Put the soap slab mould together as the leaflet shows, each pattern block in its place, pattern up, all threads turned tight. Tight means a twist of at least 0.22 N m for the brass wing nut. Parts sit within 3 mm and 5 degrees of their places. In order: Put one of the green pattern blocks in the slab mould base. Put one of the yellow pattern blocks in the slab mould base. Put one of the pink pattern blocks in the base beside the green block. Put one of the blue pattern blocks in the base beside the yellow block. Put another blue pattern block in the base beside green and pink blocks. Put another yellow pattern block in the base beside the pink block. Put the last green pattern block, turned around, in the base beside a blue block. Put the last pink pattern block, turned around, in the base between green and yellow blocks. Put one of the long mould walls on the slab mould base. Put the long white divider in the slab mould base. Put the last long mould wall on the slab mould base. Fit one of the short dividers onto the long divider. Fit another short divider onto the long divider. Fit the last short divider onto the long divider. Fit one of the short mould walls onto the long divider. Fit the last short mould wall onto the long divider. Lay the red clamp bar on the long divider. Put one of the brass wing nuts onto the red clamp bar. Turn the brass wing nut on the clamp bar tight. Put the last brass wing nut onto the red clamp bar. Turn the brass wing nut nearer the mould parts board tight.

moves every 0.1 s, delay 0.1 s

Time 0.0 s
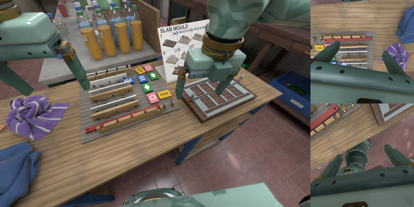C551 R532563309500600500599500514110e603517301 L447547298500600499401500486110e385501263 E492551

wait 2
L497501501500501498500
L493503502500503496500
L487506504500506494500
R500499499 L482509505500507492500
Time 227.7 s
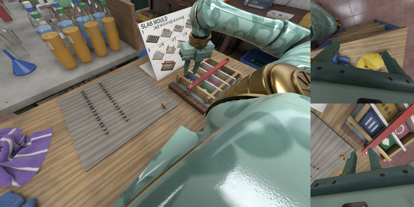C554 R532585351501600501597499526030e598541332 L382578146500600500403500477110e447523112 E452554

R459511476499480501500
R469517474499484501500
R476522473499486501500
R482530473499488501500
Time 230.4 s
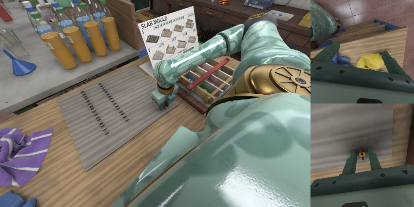C554 R511620332500600500578500563014e577540347 L382578146500600500403500477110e447523112 E452554

hold
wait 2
R501489500500499500500
R501476501500497500500
R502462504500492500500
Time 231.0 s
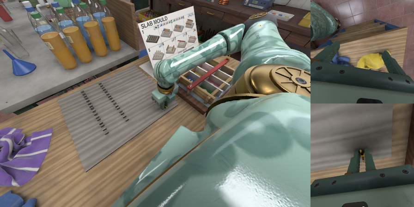C554 R511616332500600500577500564014e579539346 L382578146500600500403500477110e447523112 E452554

R503453508500485500500
R502454515500478500500
R502459521500473499500
R504468521500471499500
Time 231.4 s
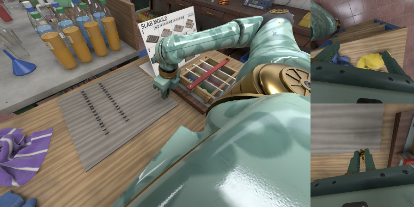C554 R512598337499600500558500581014e584536344 L382578146500600500403500477110e447523112 E452554

R506477518500471499500
R510483514500470499500
R513487509500468500500
R515492506500467500500
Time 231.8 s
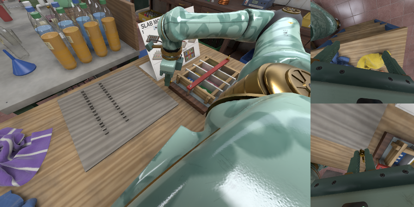C554 R515588344500600500517500599014e588536341 L382578146500600500403500477110e447523112 E452554

R515496505500467499500
R515498505500467499500
R515500504499468500500
R515500504500467500500
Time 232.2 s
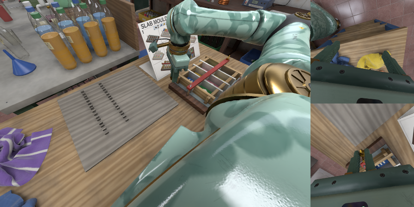C554 R522586346500600500467500595014e594538336 L382578146500600500403500477110e447523112 E452554

R515500504500467499500e511508490 Le500499500
R515499503500467499500
R514499503500467500500
R515500503500467500500
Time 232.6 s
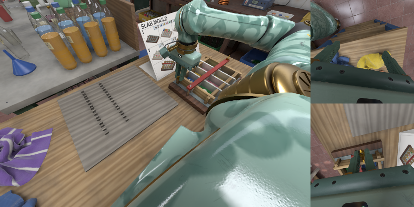C554 R528587348500600501426500568014e598542332 L382579146500600500403500477110e447523112 E452554

R515500503500468500500
R515501502500468499500
R515502501500467499500e507512489
R514503499499468499500
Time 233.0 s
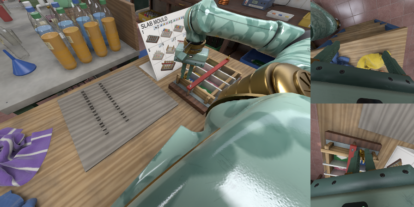C554 R534587349500600501403500525014e603545327 L382579146500600500403500477110e447523112 E452554

R513503497499469500500
R513505493500471500500
R512506490500473500500e508514485
R509507491500478500500e506515487
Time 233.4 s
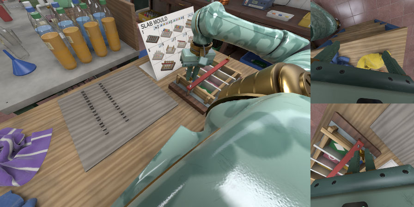C554 R540589347500600501402500480014e606550321 L382579146500600500403500477110e447523112 E452554

R507507495499484500500
R504508498499491499500
R502508500500496499500
R500506500
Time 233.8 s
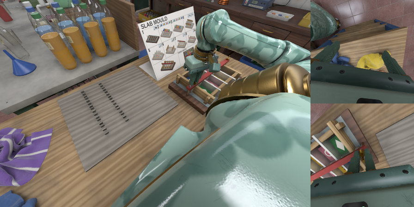C554 R542593345501600500408501460014e607554318 L382579146500600500403500477110e447523112 E452554

R500503500
R500501500500500501500
hold
hold
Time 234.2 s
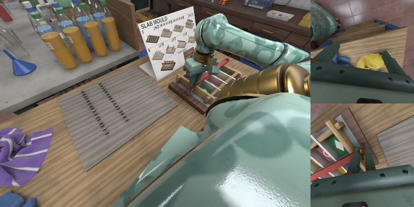C554 R542594345500600500409500459014e607554318 L382579146500600500403500477110e447523112 E452554

hold
R500500501
R499501502
R498502504
R498502505500500499500
